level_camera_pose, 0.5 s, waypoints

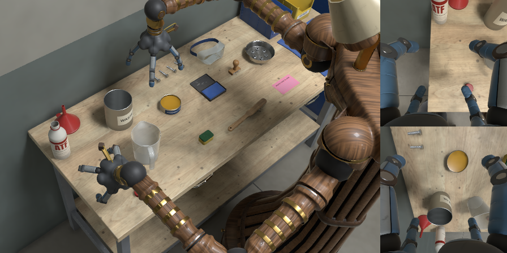R -52 1372 1408, 0 100 0, -5 0 -100, 195, tips 0 -110 179, 109 0 179, 0 109 179, -109 0 179. L -207 1435 898, -42 77 47, 16 -45 88, 142, tips 0 82 179, 80 0 179, 0 -80 179, -79 0 179. Camera 1624, 6 78 62, 100 -7 0
R487843602500600500495500400195t500500500i500500500m500500500r500500500 L448859475458577547516455588142t500500500i500500500m500500500r500500500

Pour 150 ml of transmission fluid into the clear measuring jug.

L429871493440547565529438573136t500495500i498500500m500502500r502500500
